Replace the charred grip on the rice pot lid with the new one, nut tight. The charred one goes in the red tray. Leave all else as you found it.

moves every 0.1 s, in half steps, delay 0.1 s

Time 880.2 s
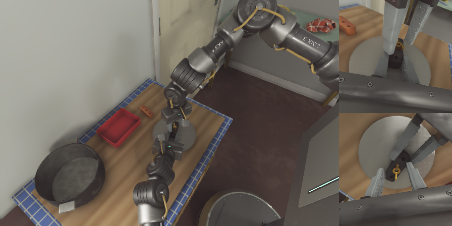C551 R510661360500600500410500457045e558557382 L509666356522534592597500477026e499648231

R501498502500622500500
R500496500501620502500
R498498501500620500500
R498498501500622500500
R501502502500622500500
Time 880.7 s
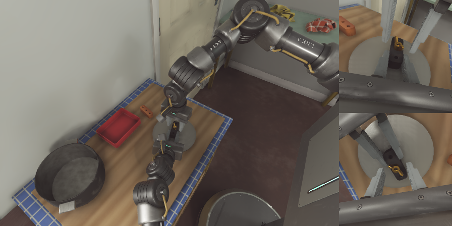C551 R510661360500600500423500564045e559565388 L509666356522534592597500477026e499648231

R500500500502622499500
R500500500502622499500
R500500500500622500500e499510503
R500500500500620500500
R500500500500622500500e498496496
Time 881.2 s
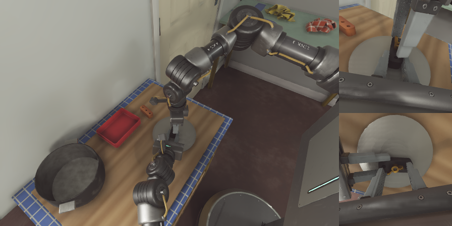C551 R510661360500600500506500600045e559570390 L509666356522534592597500477026e499648231

R500502500500622500500e499498498
R501500502500620500500e502490499
R500500500500622500500
R500500500500622500500e499500498
R500500500500620500500e500500500
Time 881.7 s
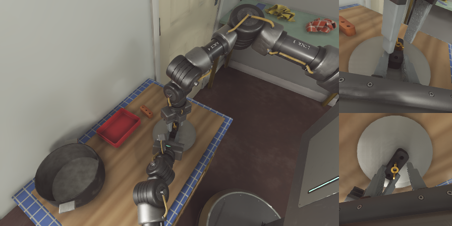C551 R510661360500600500594500535045e559570390 L509666356522534592597500477026e499648231

R501500502500620500500e499496498
R500500500500622500500e499498498
R498502501500622500500e499500498
R500500500500622500500e499500498
R501500502500622500500e500500500
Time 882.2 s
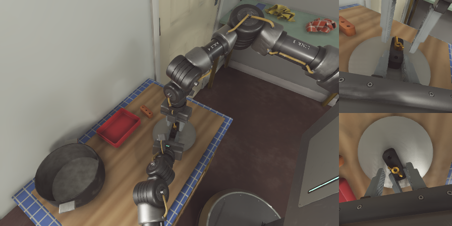C551 R510661360500600500584500446045e559569390 L509666356522534592597500477026e499648231

R501500502500620500500e499498498
R500500500500620500500e501502502
R500500500500620500500
R500502500500616500500e500514504
R498506501500588500500e501502502
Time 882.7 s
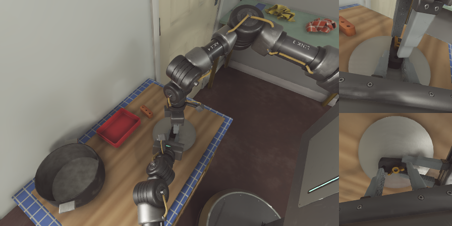C551 R510661360500600500486500401045e559571390 L509666356522534592597500477026e499648231

R498506501500552500460
R500508500500526500460
R500508500500512500460
R499508503500504500460
R499502503500500500470
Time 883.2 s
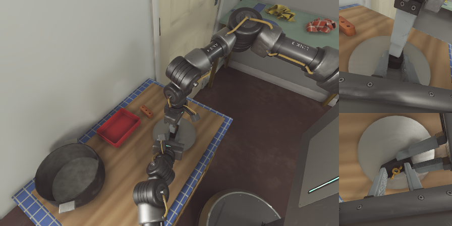C551 R510662360500600500452500412030e559572390 L509666356522534592597500477026e499648231

R500500500
hold
hold
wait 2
R500500500500456500500
R503500501500412500500
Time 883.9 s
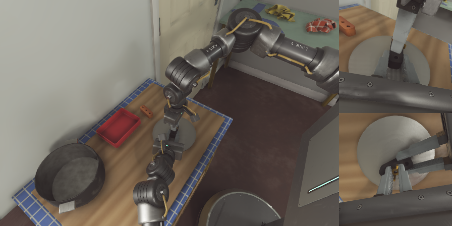C551 R510662360500600500460500408013e559572390 L509666356522534592597500477026e499648231

R503500501500386500500e500472491
R501500502500388500500
R501500502499386498500
R501500502499384498500e500470487
R501500502499384498500
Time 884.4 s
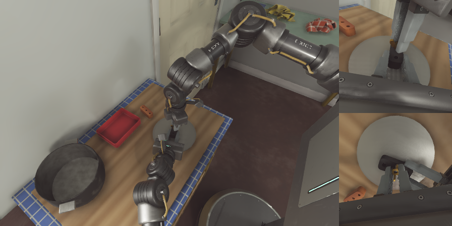C551 R510662360500600500545500411013e559567388 L509666356522534592597500477026e499648231

R499500503499384498500
R499500503499386498500e498474481
R499500503499386498500
R499500503500384500500e499484489
R498500501500386500500e500500500
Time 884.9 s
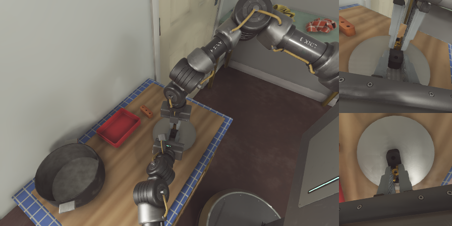C551 R510662360500600500600500499013e558559384 L509665356522534592597500477026e499648231

R498500501500386500500e497504499
R498500501500386500500e499500498
R498500501500384500500e499500498
R497500499500384500500e498500496
R497500499500384500500e499500498
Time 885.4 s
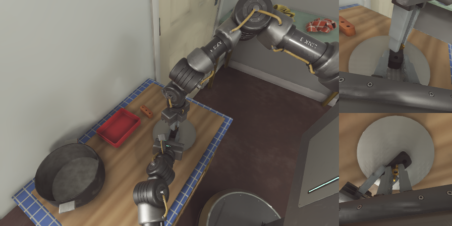C551 R510662360500600500564500577013e558559384 L509665356522534592597500477026e499648231

R497500499500386500500e498500496
R497500499500384500500e499500498
R499500498500384500500e500500500
R499500498500386500500e498498496
R499500498500384500500e499500498
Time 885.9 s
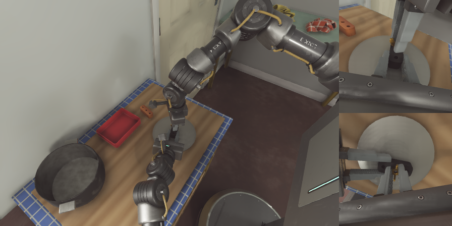C551 R510662360500600500461500592013e558559383 L509666356522534592597500477026e499648231

R501500497500384500500e499500498
R501500497500384500500e500500500
R501500497500386500500e500500500
R501500497500384500500e499500498
R502500499500384500500e501500502
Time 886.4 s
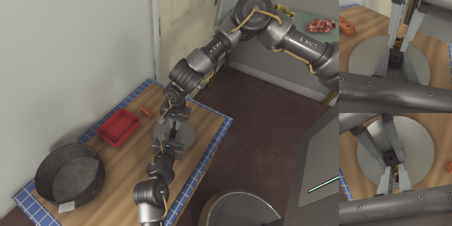C551 R510662360500600500404500528013e558559383 L509666356522534592597500477026e499648231

R502500499500386500500
R502500499500386500500
R502500499500392500532
R502498499500426500500
hold
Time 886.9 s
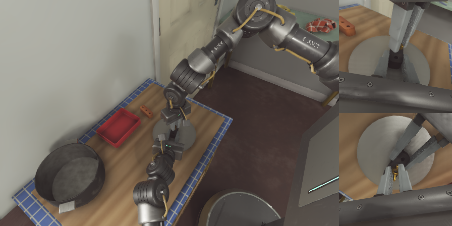C551 R510662360500600500424500435022e558555380 L509666356522534592597500477026e499648231

hold
R499498503
hold
hold
R500502500500500500500
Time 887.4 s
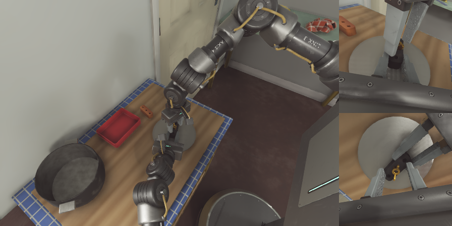C551 R510661360500600500426500433045e558555380 L509666356522534592597500477026e499648231

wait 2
R500500500500544500500
R499498503500588500500
R497498503500612500500
R499498503500614500500
R500498500500612500500
